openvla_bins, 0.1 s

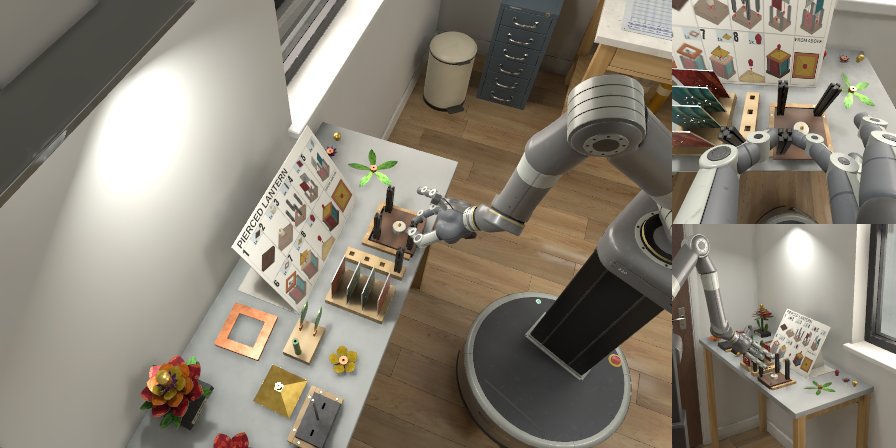R 212 5 1362, -62 9 78, 43 -78 44, 10, tips 0 -18 175, 30 99 175, 0 16 178, -30 103 174. Base. Camera 2154, -3 -55 -84

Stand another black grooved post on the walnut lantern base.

128 128 128 128 129 129 1 128 128 128 128 128 128 128 128 128 128 128 128 128 128 128
